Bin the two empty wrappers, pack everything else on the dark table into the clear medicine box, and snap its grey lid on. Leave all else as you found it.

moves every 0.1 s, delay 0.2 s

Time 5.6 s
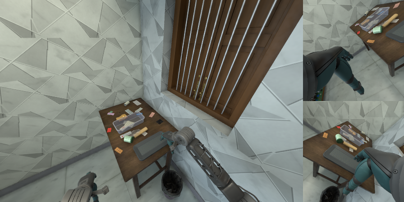C533 R525656354499600500447499585096t515488623i521606624m504606625r487607622e595646274 L430658298500600501553501415096t515512623i521394624m504394625r487393622e436652196 E468532

hold
Lm500502500
Li498500500m500519499r500511501
Li496500500m500544485r500542494
Li495500500m502554462r502563467
Lm502540457r503550448
Li498500500m502517470r502522457
Lr501502478
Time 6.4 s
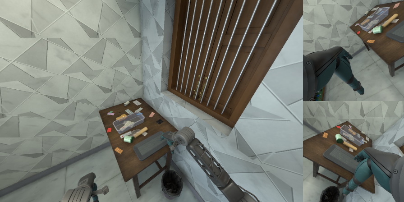C533 R525656354499600500447499585096t515488623i521606624m504606625r487607622e595646274 L430658298500600501553501415071t515512623i516396624m506455585r490460580e436652196 E468532

Lm500501494r500500492
Lm500500495r500499496
Rm500498500 Lr500500498
Ri498500500m500481499r500489501
Ri496500500m500456485r500458494
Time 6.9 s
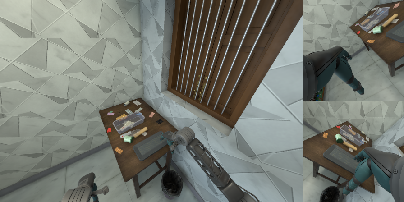C533 R525656354499600500447499585096t515488623i521606624m504604625r487606622e595646274 L430658298500600501553501415071t515512623i515394624m506457574r490460566e436652196 E468532

Ri495500500m502445462r502437467
Rm502460457r503451448
Ri498500500m502484470r502479458
Rr501497480
Rm500499494r500499493
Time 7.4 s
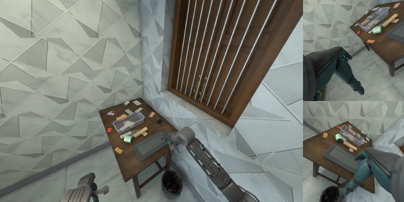C533 R525656354499600500447499585071t515488623i516604624m506544581r490540575e595646274 L430658298500600501553501415071t515512623i515394624m506457574r490460566e436652196 E468532

Rm500500495r500500495
E507510
E526536
E551570
E573601
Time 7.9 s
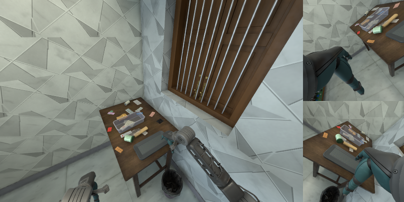C536 R530654353499600500451499587072t515488623i515606624m506544574r490540566e597644270 L433657301500600501549501413071t515512623i515394624m506457574r490460566e434650199 E471536

E585617
E581612
E562586
hold
hold
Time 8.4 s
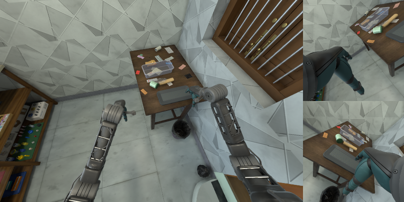C564 R572645340499600500484499599072t515488623i515606624m506544574r490540566e606635240 L463647325500600501516501401071t515512623i515394624m506457574r490460566e429641229 E491564

hold
hold
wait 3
B501500499
B506500497
B514500493
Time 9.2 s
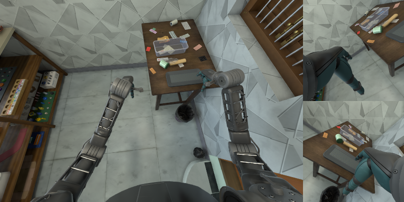C569 R578643337499600500489499599072t515488623i515606624m506544574r490540566e606633235 L468646329500600501510501401071t515512623i515394624m506457574r490460566e428640235 E494569

B523500488
B531500483
B539501479
B546502475
B553502471
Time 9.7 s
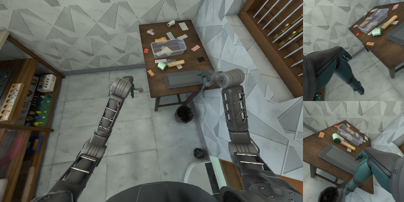C569 R578643337499600501489499599072t515488623i515606624m506544574r490540566e606633236 L468646329500600501510501401071t515512623i515394624m506457574r490460566e428639237 E494569

B559503468
B564505466
B568508464
B571510462
B574512460
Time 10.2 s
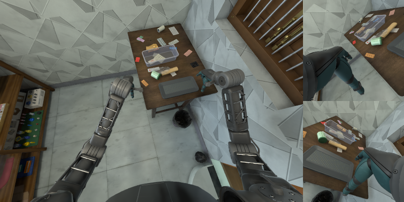C569 R578643337499600501489499599072t515488623i515606624m506544574r490540566e605633237 L468646329500600501510501401071t515512623i515394624m506457574r490460566e428640239 E494569

B576513459
B576516459
B575519459
B573520460
B570521461
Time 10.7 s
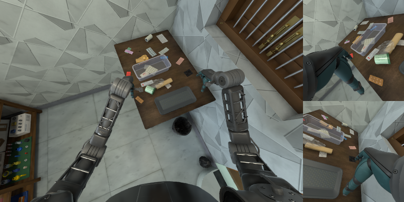C569 R578643338499600501489499599072t515488623i515606624m506544574r490540566e606633235 L468646329500600501510501401071t515512623i515394624m506457574r490460566e428640234 E494569

B566523462
B562523464
B557522467
B551521471
B544520474
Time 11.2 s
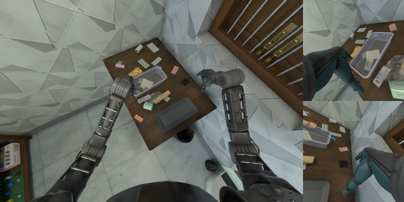C569 R578643337499600501489499599072t515488623i515606624m506544574r490540566e606633235 L468646329500600501510501401071t515512623i515394624m506457574r490460566e429640234 E494569

B537518478
B530516481
B523512486
B516508490
B508504495
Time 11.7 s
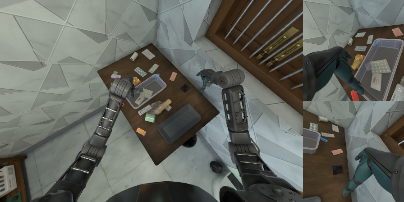C569 R578643338499600501489499599072t515488623i515606624m506544574r490540566e606633235 L468646329500600501510501401071t515512623i515394624m506457574r490460566e428640236 E494569

hold
hold
hold
hold
hold
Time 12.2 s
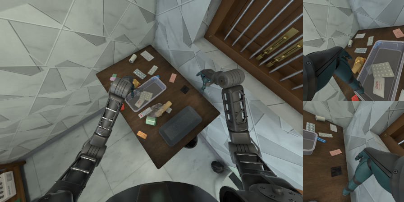C569 R578643337499600500489500599072t515488623i515606624m506544574r490540566e606633235 L468646329500600501510501401071t515512623i515394624m506457574r490460566e428639235 E494569

hold
hold
R499500499t500501500i500499500 L500500501t500499500i500501500
R490502496500502501500t500512501i500489501 L500503507500500499500t500488502i500511502e494496505
R479505492500505502500t500514501i500487501 L500506514500500498500t500488501i500513501e487492511
R462510486500509503500t500513499i500485495 L498510525500500496500t500487499i500515495e482486518
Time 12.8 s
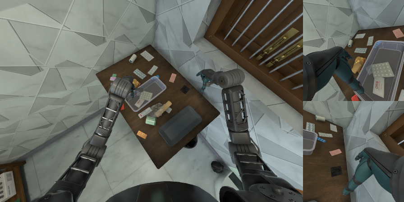C569 R578643337499600501490499599070t515489623i515604624m506544574r490540566e605634235 L468646329500600501510501401069t515511623i515396624m506457574r490460566e428639235 E494569

R449513481500511504500t500511493i500486487 L497513534500500494500t500490493i500512490e488486520
R440514477501513505500t501513485i501487484 L497515542500500493500t500488486i501513483e493483523
R438515476501514505500t501510485i501490489 L498518545500501493500t501489485i501511488e497483524
R437515475500514505500t501510489i500497495 L498520546501501492500t501489489i500505493e496480525
R437515476500514505500t500504496i500498499 L498522543501500492500t500495495i500502499e499481524
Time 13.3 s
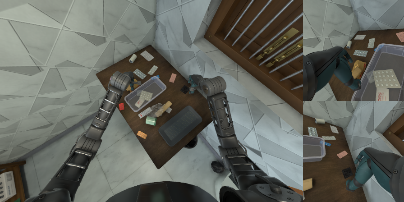C569 R555649329493600502507499600033t516513614i516578610m506544574r490540566e592642230 L468652344509600500510499400034t516489614i516422611m506457574r490460566e423631246 E494569

R437514476500514505500t500502498i500498499e463511491 L498525537501500493500i500502500e502483520
R437516476500514505500t500502499i501497499e473506498 L499528529501500495500t500497499i500502499e503486517
R439517476500514505500t500510498i501491497m500500498r500501498e486501508 L500532518t500491498i501508497m500500498r500500498e504492510
R444521478501514505500t500503499i501497499m500499500r500500499e490499511 L500532510t501497499i501504499m500499500r500500499
R460530484500510503500t500508498i501492498m500500498r500500498e493500504 L501528503t501493498i501508498m500500498r500499498
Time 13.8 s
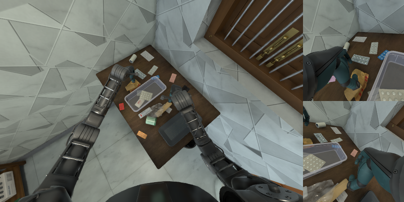C569 R523656317485599505531500595024t516520606i517573607m506544574r490540566e576646227 L468664363519598500509498400023t516480607i517427607m506457574r490460566e423623255 E494569

R476538490500505502500t500496501i499504502m500500501r500500501e499501498 L501521500t500504501i499496502m500500501r500500501
R491538495i499505502e505501494 L501512499
R499531498 Lm500500502
R501517500m500500501 Lr500500501
hold
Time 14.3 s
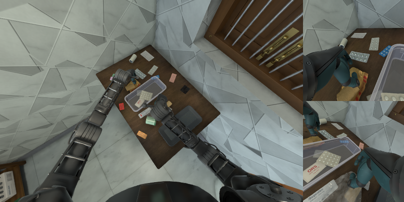C569 R508671311482598507542501591021t516522606i517572607m506544574r490540566e576646227 L468674364520598501509499400021t516479606i517428608m506457574r490460565e426624255 E494569

L499500500
hold
R500500500
R499505499t500501500i500499500 L500505501500497500500t500498499i500502499
R498514498t500504499i500496499m500500498r500500499 L500514502500492500500t501496499i501504499m500500498r500500498
R497523497t500501500i500499500m501500500r500499500 L500523503500488500500t500499500i500501500m500500499r500500499
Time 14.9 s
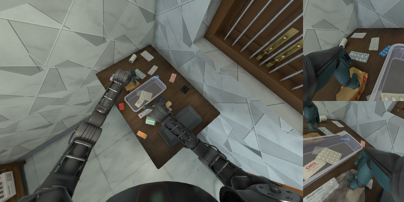C569 R508675311482598507542501591023t517521606i516573608m506544574r490541566e576646227 L468675365520598501510499401022t516480606i517427608m506457574r490460566e426624255 E494569

R496528496t500504499i500497499m500500499r500500499 L500527503500485500500t500497499i500503499m500500499r500500499
R496525496t500500501i500499500m500500501r500500501 L500525503500487500500t500500501i500501500m500500501r500500501
R498520498t500502499i500496499m500500499r500500499 L500520502t500497499i500504499m500500499r500500499
R500516500t500499501i500501501m500500501r500500501 L500516501t500501501i500499501m500500501r500500501
R500515500t500499500 L500515500
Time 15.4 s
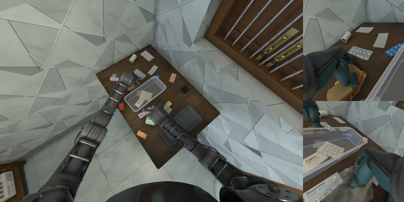C569 R506686309482598507542501591017t517524606i517569607m506544574r490540565e575647224 L468686366519598505529499404017t517476606i517431607m506457573r490460565e433625256 E494569

R500514500e502499501 L500514500
R500514500 L500514500
R501510500 L500513499
R501509498 Lt500500501i499498501
hold
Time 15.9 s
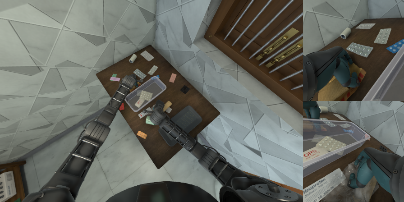C569 R506692310481598508542501591018t516524605i517569607m506544574r490540566e576647224 L468691367520598505529499404017t517477605i517431606m506457574r490460566e436625256 E494569

Ri499502502 Li499497502
Rt500499502
Li499496503
Ri499503503
Rt501499503 Lt500501503
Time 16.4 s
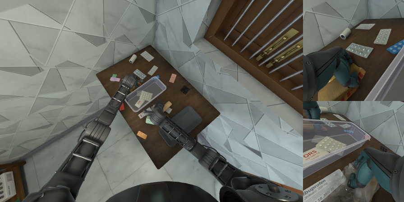C569 R506692310481598508542501591018t517524605i517569606m506544574r490540566e576647223 L468691367520598505529499404017t517476605i517431606m506457574r490460566e436625256 E494569

Rt501503502i500497502 L499510495t501497502i500502502
R501505497t501504501 L499506495i500503502
R501503497i500496501 L499503495t500496501i500504501
Rt500503501i500496501 Lt500496501i500504501
Rt500502501i501496501 Li501504500
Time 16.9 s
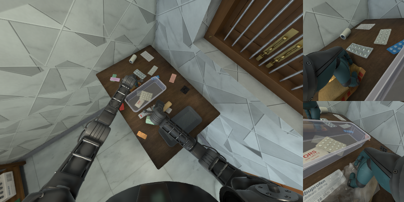C569 R506691310481598508542501591014t517526606i517566607m506544574r490540566e576647223 L468690367519598505529499404014t518474606i517433607m506457574r490460566e435625256 E494569

Rt500502501i501496501 L499504497t500498500i501504500
Rt499497500i500495500 Lt499503500i500504500
Ri500495500 Li500504500
Ri500496500 Li500504501
Ri501496501 Li500504501
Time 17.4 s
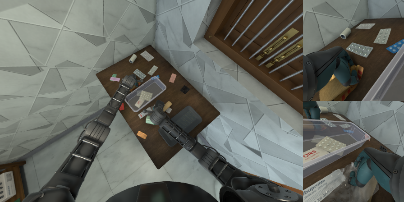C569 R506691310481598508542501591008t518528606i518559607m506544574r490540566e576647224 L468691367519598505529499404008t518472606i518439607m506457574r490460566e435625256 E494569

Ri500496501 Li500504501
Ri500496501 L500504497i501504501
Ri500496501 Li501504501
Ri500496500 Li500504500
Ri500496500 Li500504500
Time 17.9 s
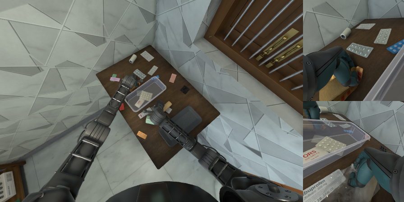C569 R506691310481598508542501591007t517526606i519553607m506544574r490540566e576647224 L468691367519598505529499404007t517473606i519446607m506457574r490460566e435625256 E494569

Rt500501501i500499500 Li500504500
Rt501506499i501496498m500500498r500500498 Li501504500
Rt501510497i502493495m500500497r500500497 Lt500497500i500502499
Rt501511497i502491494m500500497r500500497 Lt501492498i501505496m500500497r500500497
Rt501510497i502492495m500500497r500500497 Lt501488497i502508494
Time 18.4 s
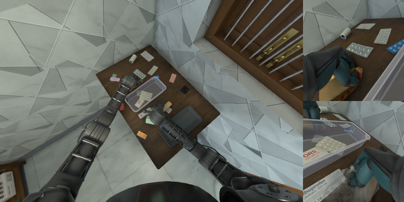C569 R506691310481598507542501591000t518530605i520547606m506544573r490540565e576647224 L468691367519598505529499404004t517473605i520452607m506457574r490460566e435625256 E494569

Rm500500497r500500497 Lt501489497i502509495m500500497r500500497
Rt501509496m500500497r500500497 Lt501491497i502509495m500500497r500500497
Ri502490493m500500497r500501497 Lt501491496m500500497
Rm500500497r500501497 Lm500500497r500500497
R501502499m500500497r500501497 L499502498t501491495m500500497r500499497
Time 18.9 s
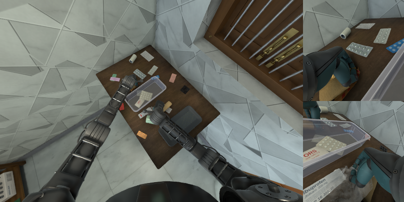C569 R506691309481598507542501591000t518535605i520548607m506544568r490540560e576647224 L468691367519598505529499404000t518465605i520452606m506456570r490460561e435625256 E494569

R501496499m500500497 L499497498m500500497
R501489499m500500497r500501498 L499490499m500500497r500499498
R500482499m500501498 L502482502t501490495m500500497r500499498
R499477501t501509495r500501499 L504477504m500499498
R500474501 L506474506m500499498r500499499
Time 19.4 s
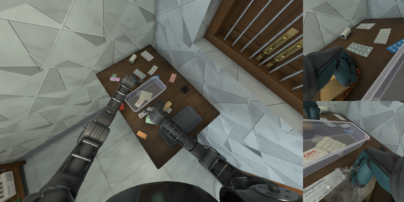C569 R507689309482598507542501591000t518535606i520548607m507544564r490542556e576647224 L468688366519598505529499404000t517465606i520452607m506456565r490458558e434625256 E494569

R500472500 L506472507m500499499r500499499
R500471500e499499507 L507472508
R499471501e499499509 L508472507
R500471501 L507472507
R499470500 L506469506e498490508
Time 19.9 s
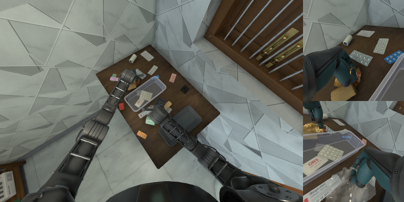C569 R507674309482598507542501591000t518535606i520548607m507545563r490543556e575647226 L471674369519598505529499404000t517465606i520452607m506455563r490457556e434622259 E494569

R499465500e502495519 L504465504
R499461500e503493525 L503460503
R501464501e500495521 L502463503
R500471500e495497513 L501471501
R499484499 L499485499
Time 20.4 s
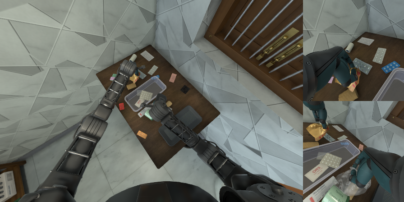C569 R506658309482598508542501591000t518535606i520548607m507545563r490543556e575645234 L473658371519598505529499404000t517465606i520452607m506455563r490457556e433618262 E494569

L499494499
hold
hold
hold
hold
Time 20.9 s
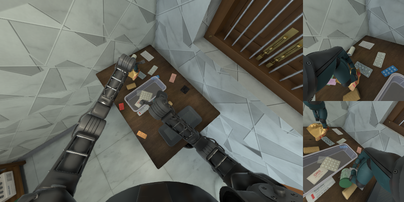C569 R506652309482598507542501591000t518535606i520548607m507545563r490543556e574644236 L473652371519598505529499404000t517465606i520452607m506455563r490457556e432617263 E494569

hold
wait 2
R500499500
R501495499
R503490499
R504485498
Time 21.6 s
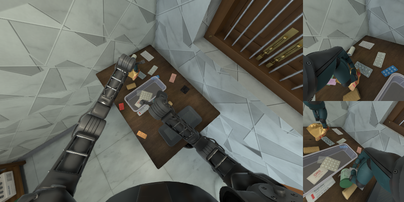C569 R506652309482598507542501591000t518535606i520548607m507545563r490543556e574644236 L473652371519598505529499404000t517465606i520452607m506455563r490457556e432617263 E494569

R505483497
R506482498
R510484500
R515488505499500501500
R521492509498500501500
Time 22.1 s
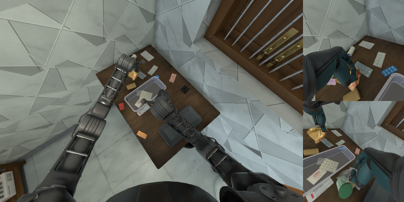C569 R509645308482598507542501591000t518535606i520548607m507545563r490543556e574644238 L473652371519598505529499404000t517465606i520452607m506455563r490457556e432617263 E494569

R524496512
R526499514498500500500
R526500514498500501500e517496502
R526500515
R526499515499499501500
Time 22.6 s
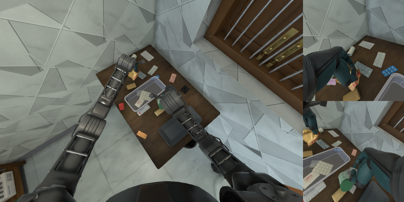C569 R520642313480598504542504591000t518535606i520548607m507545563r490543556e580642239 L473652371519598505529499404000t517465606i520452607m506455563r490457556e432617263 E494569

R526500514498499500500
R526500514498500501500
R526500515
R526500515498500501500
R525500514
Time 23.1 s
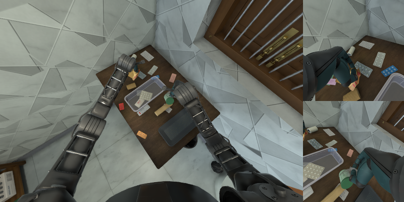C569 R533642320479598501541508591000t518535606i520548607m507545563r490543556e586641239 L473652371519598505529499404000t517465606i520452607m506455563r490457556e432617263 E494569

R524501514499499501500
R523503512499500500500
R518505510499500500500
R513508507499500500500
R508511505
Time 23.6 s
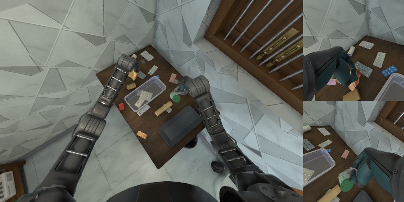C569 R545643327478597499541510591000t518535606i520548607m507545563r490543556e591639240 L473652371519598505529499404000t517465606i520452607m506455563r490457556e432617263 E494569

R505513503
R504513502
R503511502
R502507502
hold
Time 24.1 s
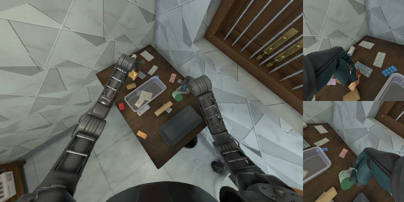C569 R548648329477597498540511591000t518535606i520548607m507545563r490543556e593639237 L473652371519598505529499404000t517465606i520452607m506455563r490457556e432617263 E494569

R500500500
hold
hold
hold
hold
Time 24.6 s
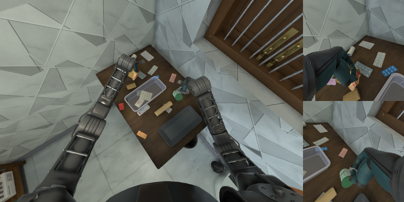C569 R549649329478597498540511591000t518535606i520548607m507545563r490543556e593639237 L473652371519598505529499404000t517465606i520452607m506455563r490457556e432617263 E494569

hold
hold
hold
hold
hold
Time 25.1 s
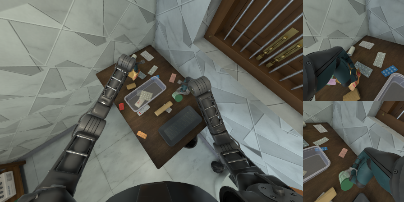C569 R549649329478597498540511591000t518535606i520548607m507545563r490543556e593639237 L473652371519598505529499404000t517465606i520452607m506455563r490457556e432617263 E494569

hold
hold
hold
hold
hold
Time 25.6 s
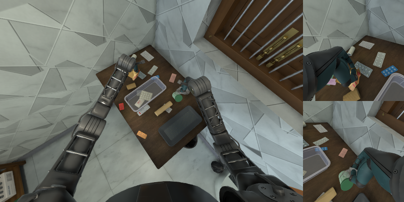C569 R549649329478597498540511591000t518535606i520548607m507545563r490543556e593639237 L473652371519598505529499404000t517465606i520452607m506455563r490457556e432617263 E494569

hold
hold
hold
hold
hold
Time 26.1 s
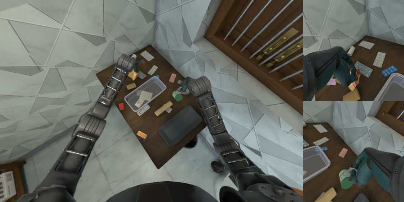C569 R549649329478597498540511591000t518535606i520548607m507545563r490543556e593639237 L473652371519598505529499404000t517465606i520452607m506455563r490457556e432617263 E494569

hold
hold
hold
hold
hold
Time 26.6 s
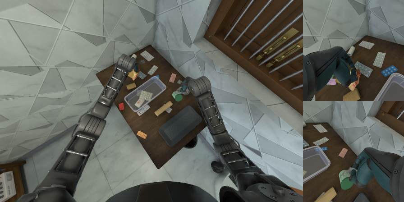C569 R549649329478597498540511591000t518535606i520548607m507545563r490543556e593639237 L473652371519598505529499404000t517465606i520452607m506455563r490457556e432617263 E494569

hold
hold
R504500502 L502498490
R508499504 L504495478
R511500504 L507491459e476517481
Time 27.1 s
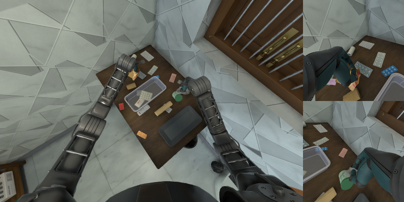C569 R549649329478597498540511591000t518535606i520548607m507545563r490543556e593639237 L473652371519598505529499404000t517465606i520452607m506455563r490457556e432618262 E494569

R511502503 L511489445e470518476
R509506499 L513492435e476523469
R506508496 L515496432e486527465
R504510493 L516499431
R503510493 L516500431
